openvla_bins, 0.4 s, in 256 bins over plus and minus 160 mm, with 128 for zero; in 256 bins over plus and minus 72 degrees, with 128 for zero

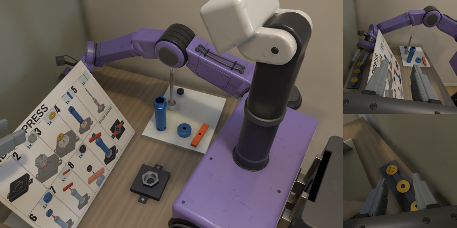R -373 -28 1087, -60 80 4, -68 -54 49, 46. L -331 37 683, 50 -40 77, 85 38 -35, 42. Base. Camera 871, -1 -67 -74

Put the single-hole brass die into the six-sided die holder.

117 154 142 128 128 128 125 128 128 128 128 128 128 113 128 128 128
